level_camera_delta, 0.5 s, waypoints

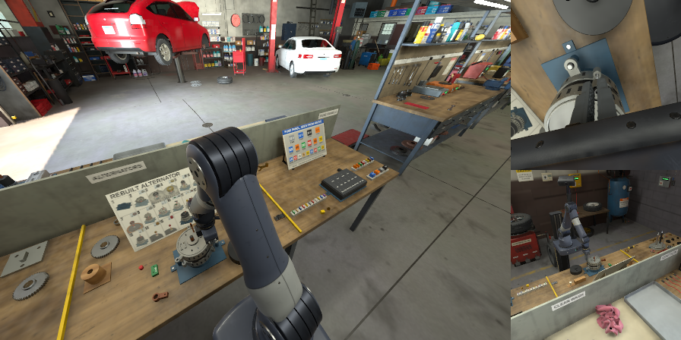R -181 673 369, 0 100 0, 44 0 -90, 7. Base. Camera 821, 0 63 78, 100 0 0

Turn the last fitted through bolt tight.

R500500500500497500493
